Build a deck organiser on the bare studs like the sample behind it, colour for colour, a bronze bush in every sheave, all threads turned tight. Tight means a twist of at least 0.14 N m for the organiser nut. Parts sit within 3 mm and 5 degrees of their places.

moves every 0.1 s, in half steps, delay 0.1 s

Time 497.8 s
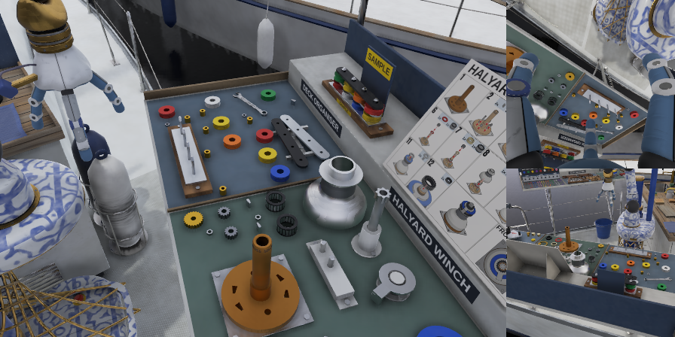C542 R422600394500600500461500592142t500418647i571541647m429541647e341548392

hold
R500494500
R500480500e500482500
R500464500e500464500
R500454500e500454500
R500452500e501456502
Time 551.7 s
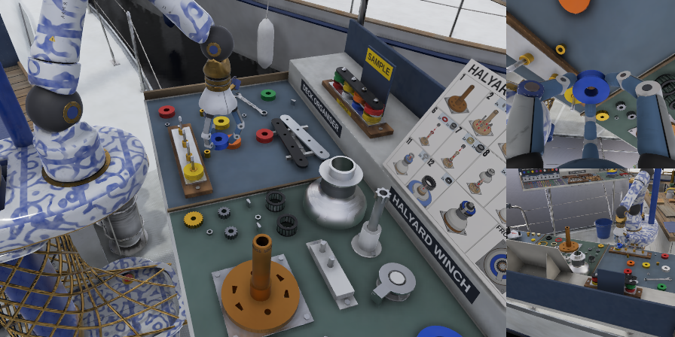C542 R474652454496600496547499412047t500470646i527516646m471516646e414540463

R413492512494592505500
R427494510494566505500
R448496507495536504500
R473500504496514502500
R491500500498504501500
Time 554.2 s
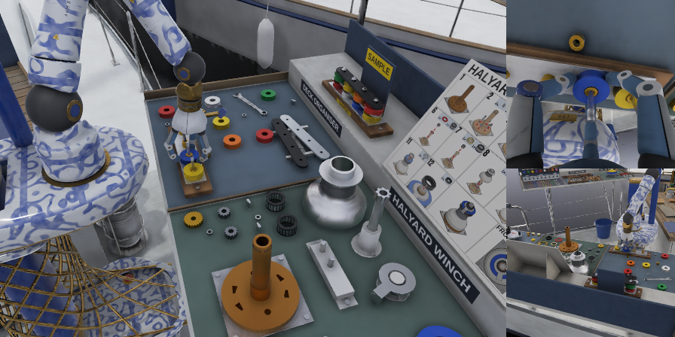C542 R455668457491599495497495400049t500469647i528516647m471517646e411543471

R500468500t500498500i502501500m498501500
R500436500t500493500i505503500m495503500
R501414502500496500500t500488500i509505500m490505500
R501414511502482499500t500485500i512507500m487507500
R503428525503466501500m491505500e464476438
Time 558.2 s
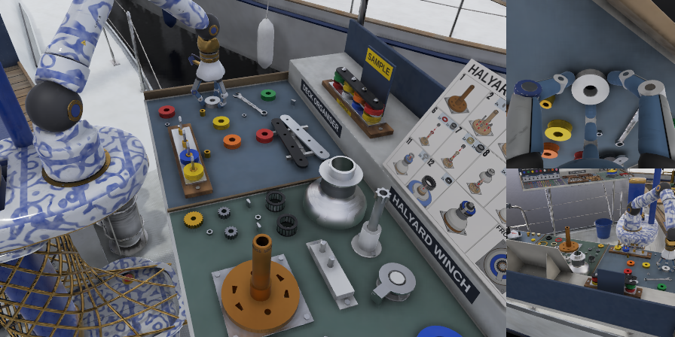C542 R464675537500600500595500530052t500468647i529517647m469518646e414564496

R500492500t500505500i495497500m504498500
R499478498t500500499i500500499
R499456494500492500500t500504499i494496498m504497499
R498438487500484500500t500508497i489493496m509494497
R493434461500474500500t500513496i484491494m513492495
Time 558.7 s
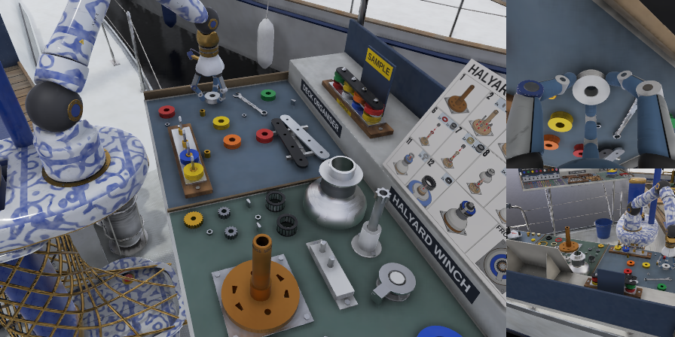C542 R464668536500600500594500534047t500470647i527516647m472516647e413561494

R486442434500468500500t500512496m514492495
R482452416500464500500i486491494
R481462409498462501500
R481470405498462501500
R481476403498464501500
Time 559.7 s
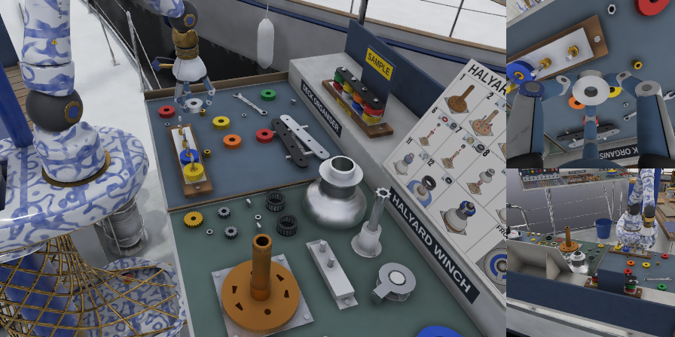C542 R455651491500600501554499584045t500471646i526516646m472516646e405536456

R480496407497466499500
R485498427498478501500
R489500450498490501500
R494500474498496501500
R498500492
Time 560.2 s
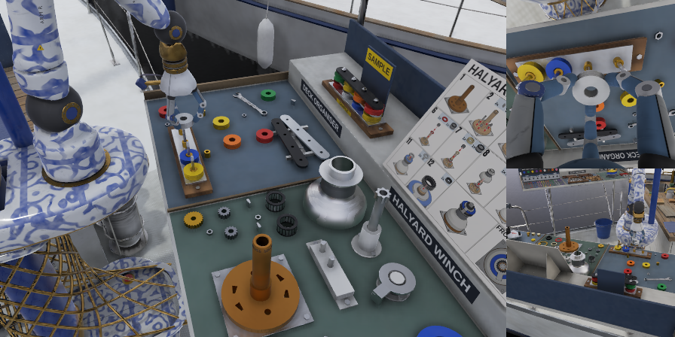C542 R451650472500600501536499593045t500471646i526516646m472516646e399532441

R502500499498500501500
hold
R500502500498500501500
R499514498497500504500
R500528500498500505500
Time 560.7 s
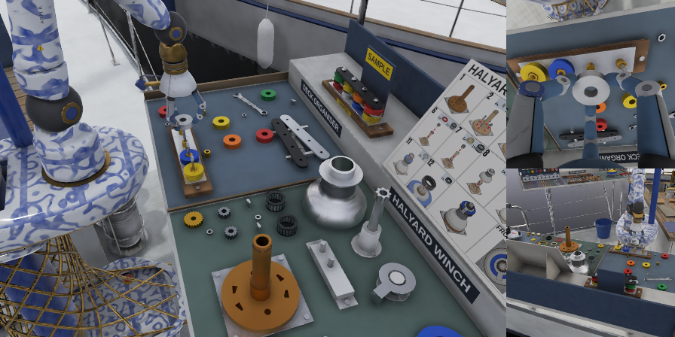C542 R450650472500600500535501594045t500471646i526516646m472516646e399532441

R500542500
R500550500
R499546498e523512544
R500536500i487491495m514493495
R500528500
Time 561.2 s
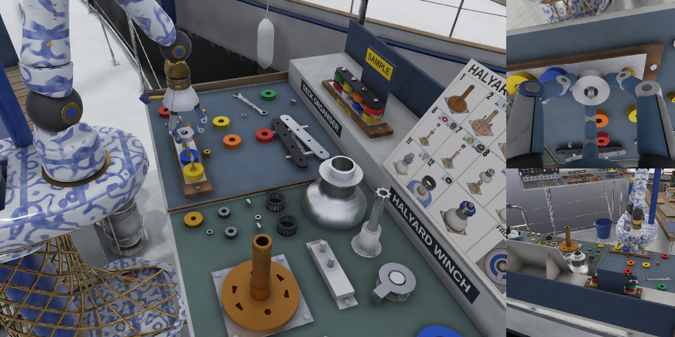C542 R450662471497600499535502594045t500471646i526516646m472516646e406535451

R499526498
R499524498
R500522500
R500514500
hold
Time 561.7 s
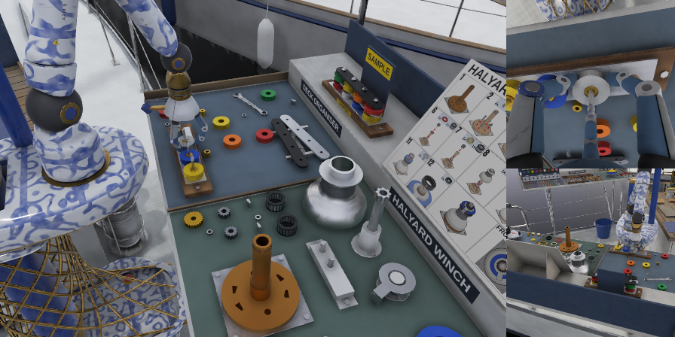C542 R450669471497600499535502594045t500471646i527515646m473516646e410537457

hold
R500502500500494500500t500508497i490493496m509494497
R501500502498488501500t500503499i496498499m503498499
R500500500498486501500t500499500i501500500m500501500
R500500500500486500500t500499500i501501500m499501500
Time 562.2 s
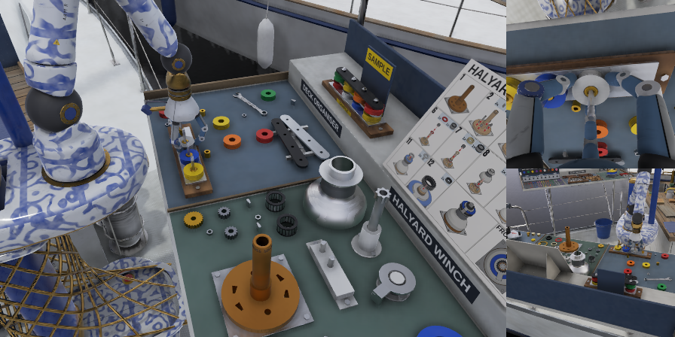C542 R450669471498600498530502595046t500470647i527515647m472516646e411537458

R500488500500490500500t500498500i502501500m499501500
R500472500t500498500i502501500m498501500
R500446500t500494500i505503500m495503500
R500422500t500489500i509505500m490506501
R496416506t500485500i512507500m486508501
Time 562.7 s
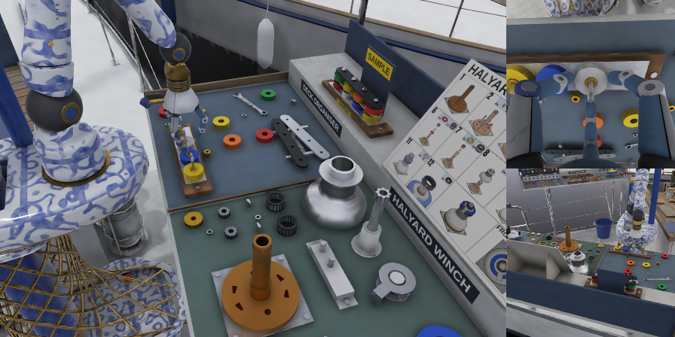C542 R450660472498600498524502597056t500465647i531518647m469519646e406535452

R492426517500500500500i510506500m490505501
R482460542t500493500m495502500
R470496567
R463522582500498500500
R463532586502498499500
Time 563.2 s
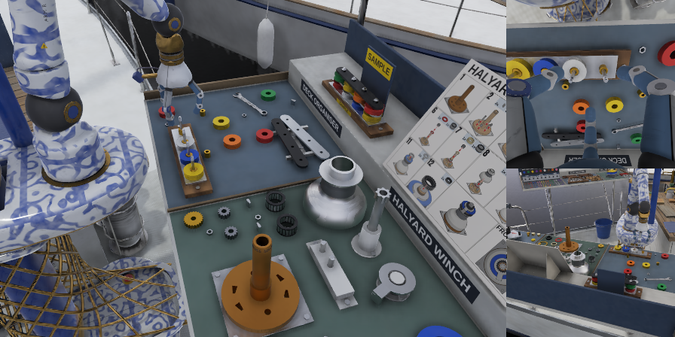C542 R446649482498600498524503597081t500451647i542524647m458524647e399532444

R461536585
R460536588
R460536588502498499500
R461536587504498498500
R462534584e491526566
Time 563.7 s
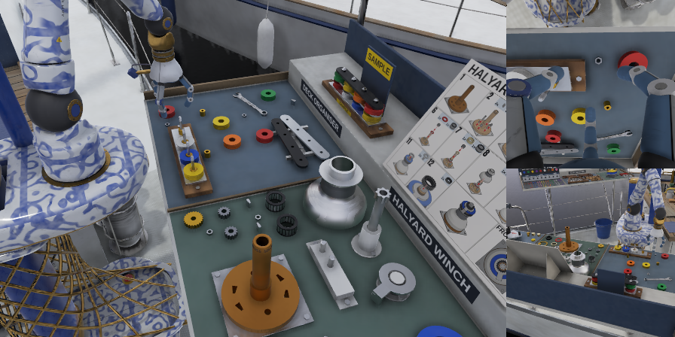C542 R435659505499600498523502597081t500451647i542524647m458524647e401536460

R463532577
R473526559
R483516539502498499500
R492508520
hold
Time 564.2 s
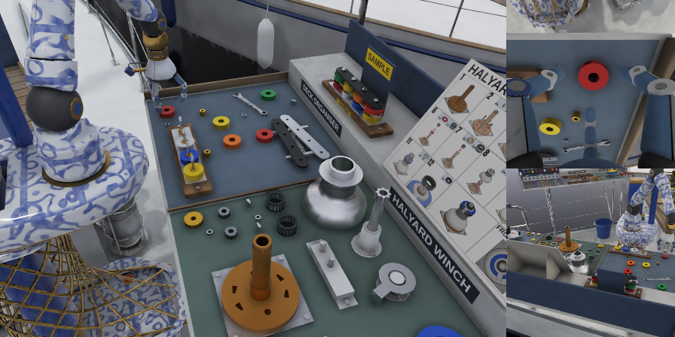C542 R428666521500600499522501598081t500451647i542524647m458524647e400542475

R500500500
hold
R500504500t500503500i498499500m502499500
R502522499t500505500i496498500m504498500
R501542497t500505500
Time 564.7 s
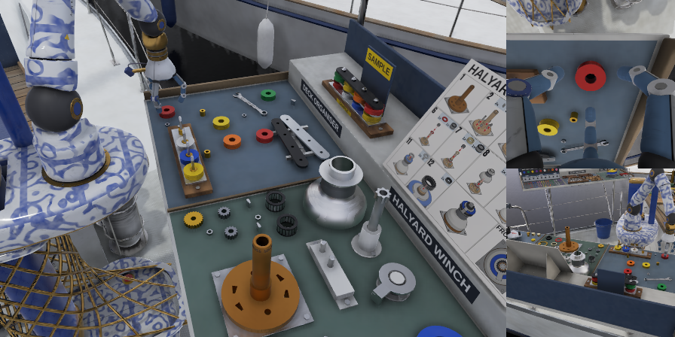C542 R428667522500600499522500598080t500452647i542524647m458524647e400543475

R500542500501500502500t500505500i496498500m504498500
R500530500t500505500i496497500m505498500
R500516500t500505500i496497500m505497500
Rt500505500i495497500m505497500
Rt500505500i495498500m505497500
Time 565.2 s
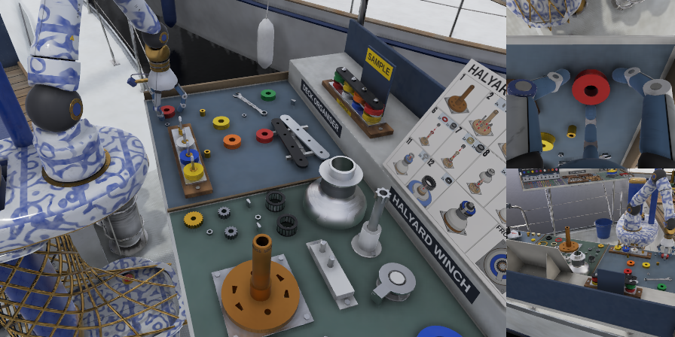C542 R428675522499600500522501598065t500460647i536520647m465520647e402547481

Rt500505500i495498500m505497500
Rt500506500i495497500m505497500
Rt500506500i495497500m505497500
Rt500506500i495497500m505497500
R499498498t500506500i495497500m505497500
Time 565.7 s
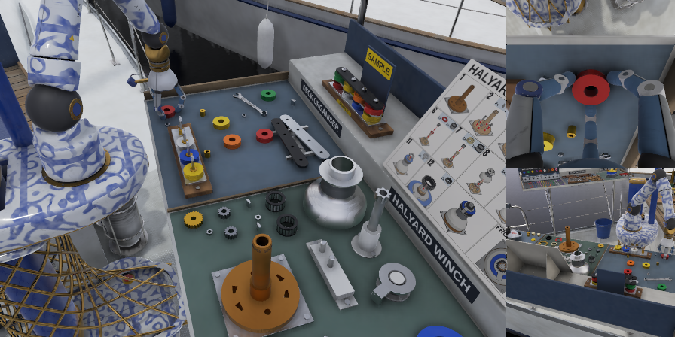C542 R428675522499600500522500598049t500469647i529517647m472516647e402547481

R500492500t500501499i499499499m501499499
R500482500500502500500t500505498i494496497m507496497
R502464499500504500500t500509496i488493495m512493495
R504446494500510500500t500512496i485492494m515491494
R513434476500518500500t500512496
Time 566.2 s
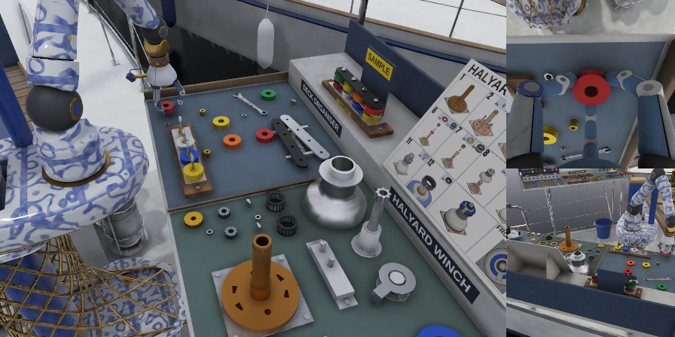C542 R428669521499600500524500597046t500470646i527516646m473516646e401545478

R521430457500526500500i486492495
R531438439500530500500
R536450426500532500500
R541464419497532499500
R544474415497530499500
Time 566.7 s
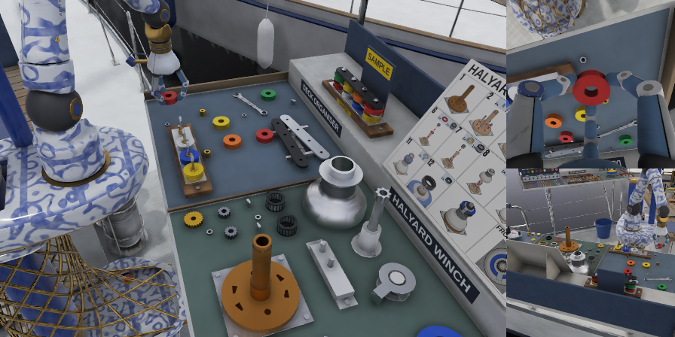C542 R437652505500600501550499586045t500471646i527516646m473516646e399535457

R543484418498528501500
R539490424498526501500
R530496442497518499500
R519500460
R510500480
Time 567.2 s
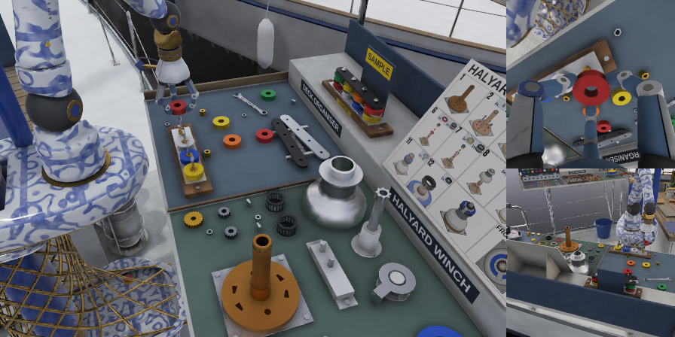C542 R445650488500600500565500576045t500471646i527516646m473516646e399533448

R504500494500500500500
hold
hold
R500512500498500501500
R500528500
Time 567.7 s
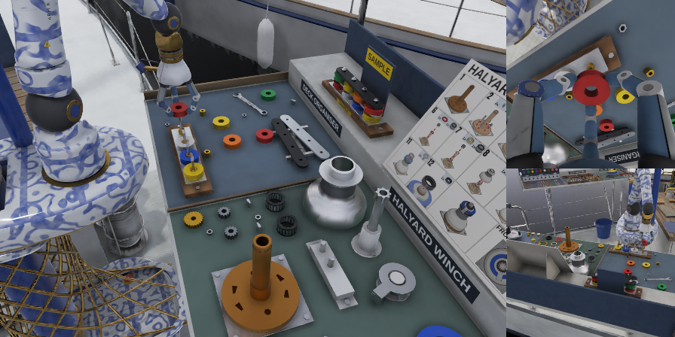C542 R446651486499600500565501576045t500471646i527516646m473516646e400533448

R500544500498500501500
R500550500e514514549
R500546500
R500538500
R499530498
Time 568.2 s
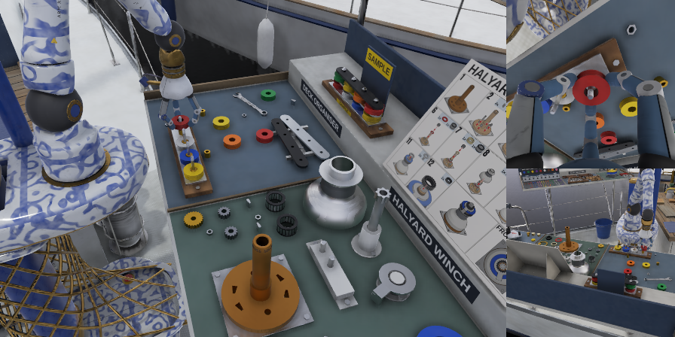C542 R446663486499600499565502576045t500471646i527516646m473516646e404536459

R500524500
R500524500
R500522500
R499514498
hold
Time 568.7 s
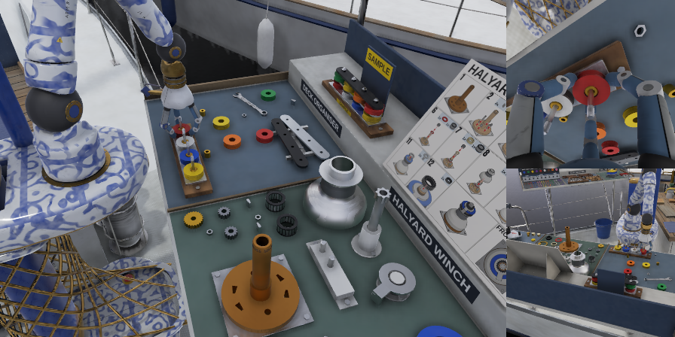C542 R446669486499600499565502576045t500471646i527516646m473516646e407538463

hold
hold
R500500500500494500500t500509497i490494497m511493496
R501500502500488500500t500503499i496498499m504498499
R501500502500484500500t500499500i501500500m499500500
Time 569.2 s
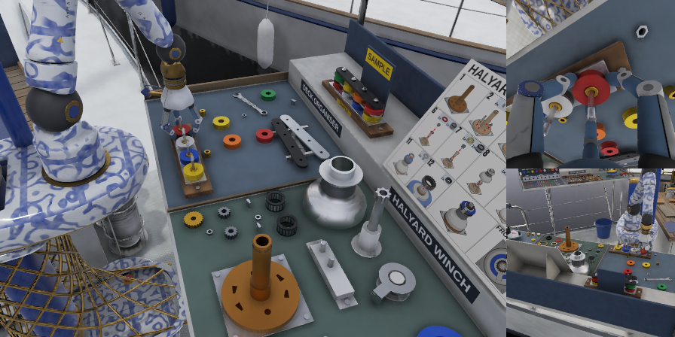C542 R446669486499600499563501577045t500470646i527516646m473516646e407539464

R500498500500486500500t500499500i501501500m499501500
R500484500500492500500t500498500i502501500m499501500
R500466500t500498500i502501500m498501500
R500438500t500494500i504502500m496502500
R500418500t500495500i503502500
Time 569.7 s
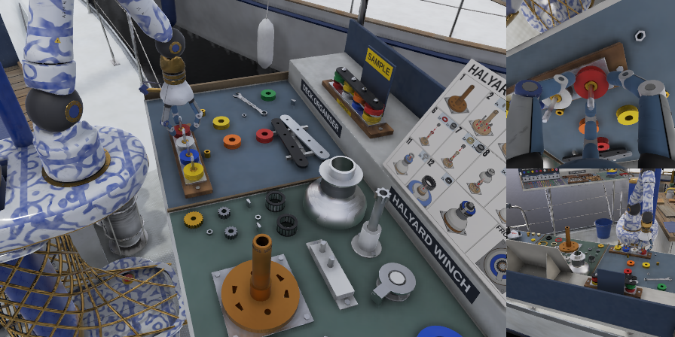C542 R446664486499600499557501582051t500467647i530517646m471517647e405537460

R499426498
R501448497
R501472502
hold
R500500500
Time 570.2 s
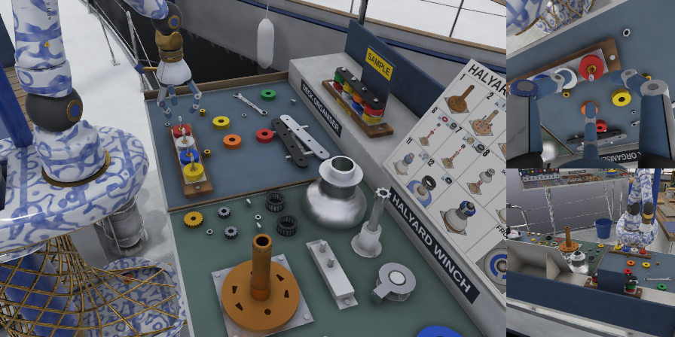C542 R446650486499600499557501582059t500463647i532519646m468519647e399533447

hold
hold
B500495500
B499486500
B499475500
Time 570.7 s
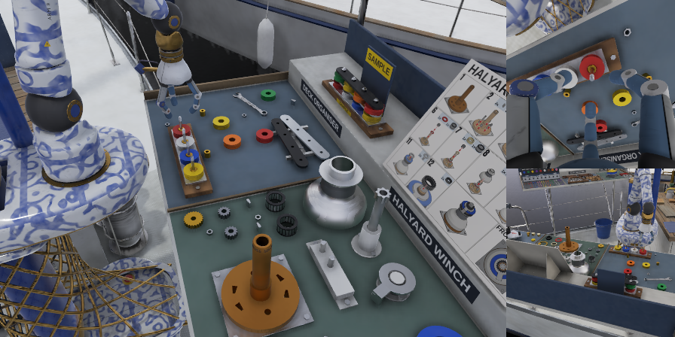C542 R446650485499600499557502582059t500463647i532519646m468519647e400533447

B498466499
B498458499
B498453500
B498448500
B497446499
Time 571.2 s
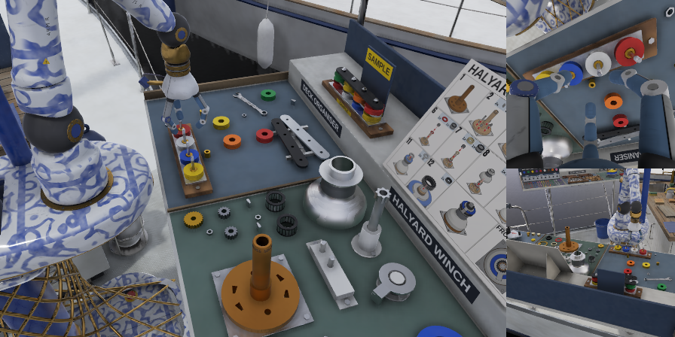C542 R453650465499600499557501582059t500463647i532519646m468519647e406533429

B497445499
B498447499
B498450500
B498456500
B498463500
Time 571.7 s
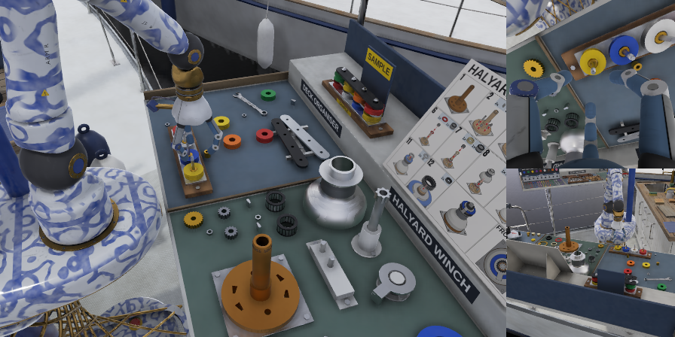C542 R463650438499600499557501582059t500463647i532519646m468519647e416533402

B499471499
B499481499
B500491500
hold
hold
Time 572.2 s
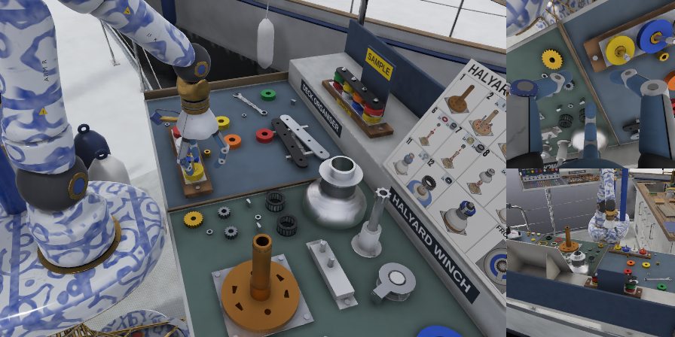C542 R467650428499600499557501582059t500463647i532519646m468519647e420533389

hold
hold
Rt500499501i501501501m499501501
Rt500490503i509505503m491505503
Rt500475504i522513504m478513504
Rt500463501i532518501m468519501
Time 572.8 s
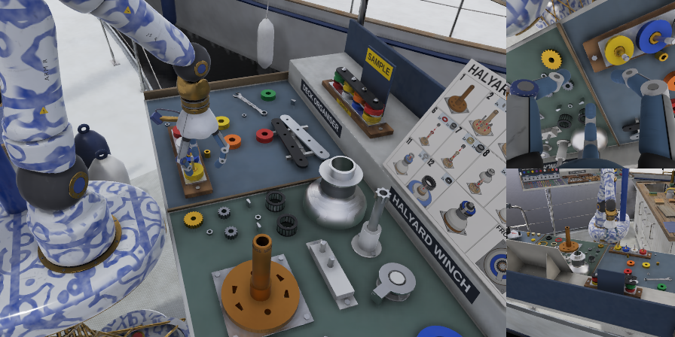C542 R467650428499600499557501582069t500457649i537521648m463521649e420533390

Rt500465497i531517497m470518497
Ri520511496
hold
hold
hold
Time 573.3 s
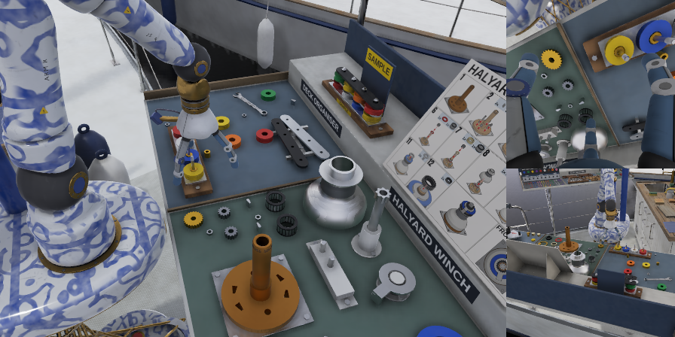C542 R467650428499600499557501582142t500418647i570540647m430541647e420533390

hold
R511502510500486500500t500508500i496498500m503498500
R523506520502472499500t500513500i492495500m508495500
R534510530501460497500i490495500m510494500
R541510536501452497500t500509499i491495499m509494499
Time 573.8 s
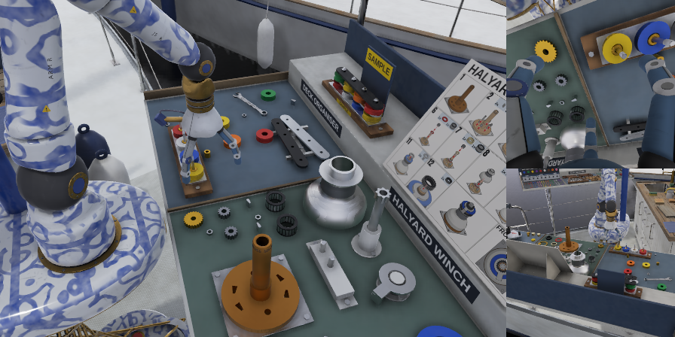C542 R470651431500600499545501589132t500427647i565537647m435538647e422534393

R545512539501448497500t500506499i491495499m509495499
R545512539501448497500t500505500i491495500m509494500
R544510537501446497500t500505500i490494500m510494500
R544510537501446497500t500506500i489494500m511494500
R545512539501448497500t500507500i490494500m510494500
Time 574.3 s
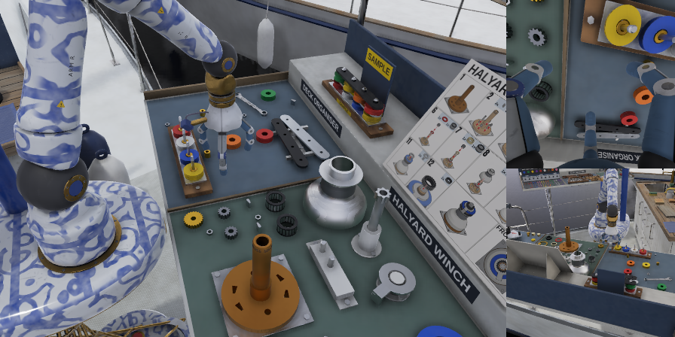C542 R482654441501600500498500600104t500437646i551529647m449529647e430538404

R545512539501448497500t500508500i490494500m510494500
R545512539501448497500t500508500i490494496m510494496
R544512537500448496500t500508500i490494493m510494493
R544510537500446496500t500509500i490494489m510494489
R542510538500446496500t500509499i489494489m511494489
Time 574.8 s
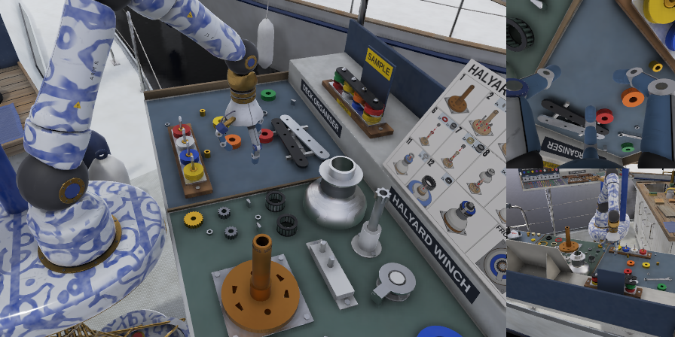C542 R494657451503600501451501587072t500449646i535520642m465520642e439545411

R545512539500448496500t500512494i490494493m510495493e531528523
R545512539500448496500t500512490i496498496m504498496
R545510539500448496500t500513488i497499499m502499499
R544510537500448496500t500511491i498499499m502499499
R544512537500448496500t500507498i497498499m503498499
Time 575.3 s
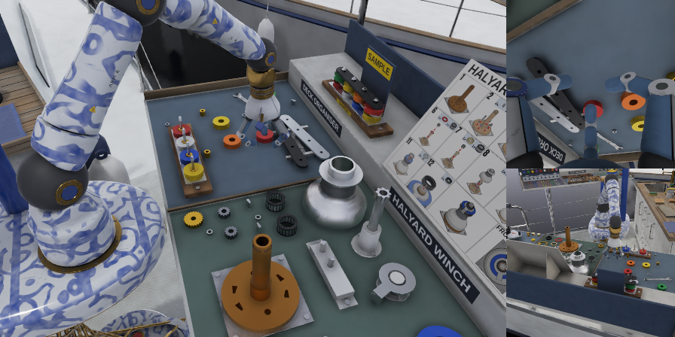C542 R506660462505600502415504553045t500467635i525515633m475515633e449552417

R543512539498448496500t500502503i490494495m510494495
R545512539497448495500t500495502i499500500m501499500
R545512539499446494500t500499498
R544510537500446496500t500503496
R544510537497448495500i503501501
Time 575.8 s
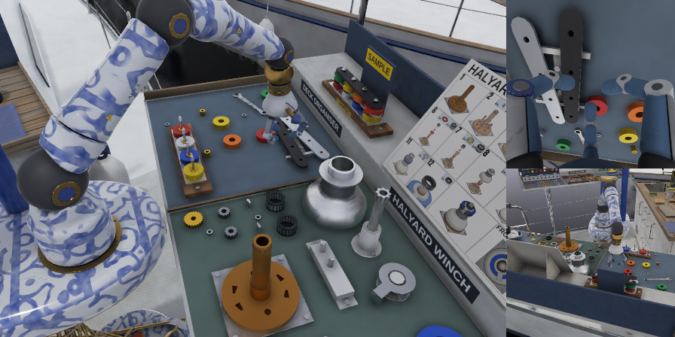C542 R518663472507600503400507506038t500469634i521513632m479512632e459563420

R543512539497448495500t500503499
R543512539497448495500
R541512536497452495500
R538510533498460496500
R530506526501476497500
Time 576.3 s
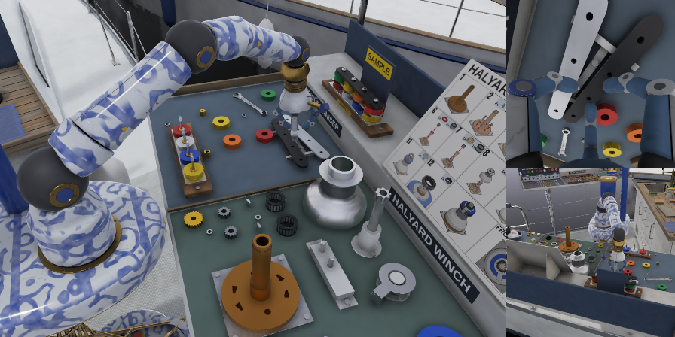C542 R530667482509600504409510460037t500473633i523513632m477513632e469577424

R521504517501492497500
R509502509
hold
hold
hold
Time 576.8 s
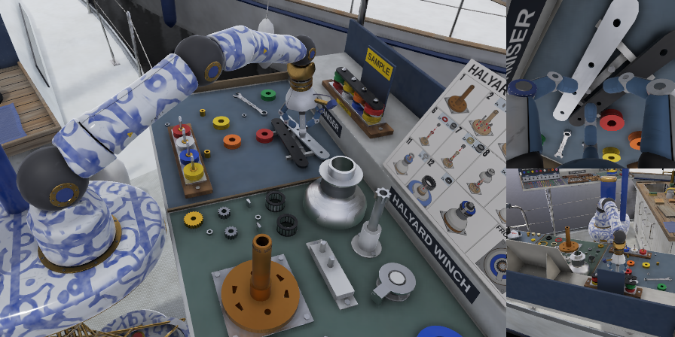C542 R534667485510599505412511454037t500473633i523513632m477513632e471585426

Rt500488504
hold
hold
Rt500496502
Rt500498501
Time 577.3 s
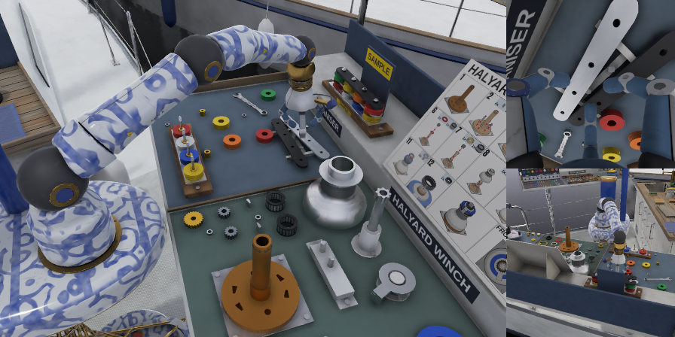C542 R534667485510599505412511454046t500460637i523513632m477513632e471585426

hold
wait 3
R505524497
R510546498
R508544498
R502530499
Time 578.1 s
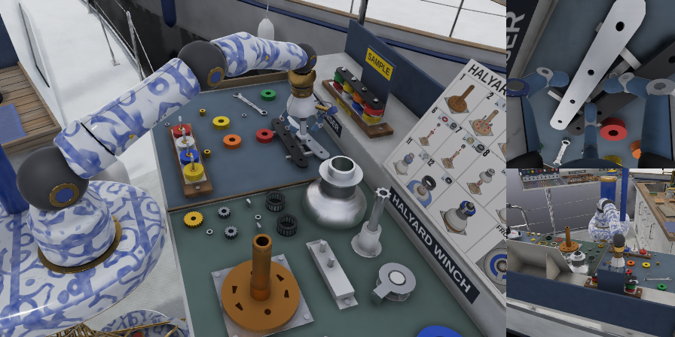C542 R535674485510599505412511454046t500460637i523513632m477513632e473588427

R497514499
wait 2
R500502500
R500500500
hold
Rm499501501
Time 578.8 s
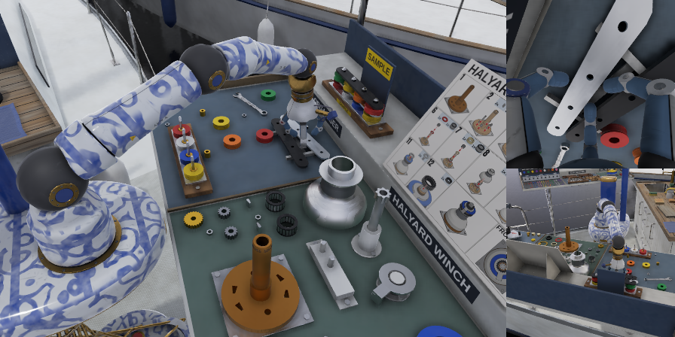C542 R535676485510599505412511454046t500460637i523513632m478512632e473590427

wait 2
Rt500513498
Rt500516497
Rt500514498
Rt500512496
Rt500513496
